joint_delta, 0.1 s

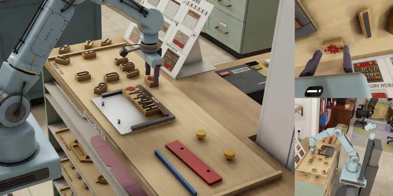R joints -11 31 -8 96 -12 62 -11, 581 49 41, 0 0 -100, 9 100 0, 60. Torso joints 399. Camera -199 -1320 860, 43 75 -51, 88 -48 3

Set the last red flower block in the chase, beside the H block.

R500502500506504487503500
